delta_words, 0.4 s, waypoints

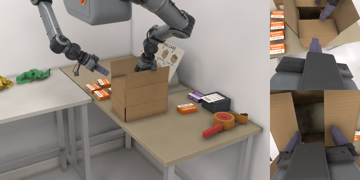R 51 770 1859, -14 96 24, 85 0 53, 94. L -148 723 1827, 77 61 17, 20 2 -98, 0. Base. Camera 972, 0 41 91, 100 -1 0

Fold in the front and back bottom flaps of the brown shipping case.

R left 1 down 2 tipaway 0 close 1 L left 15 up 7 away 31 tipaway 1 cw 16 tipleft 4 B500500500
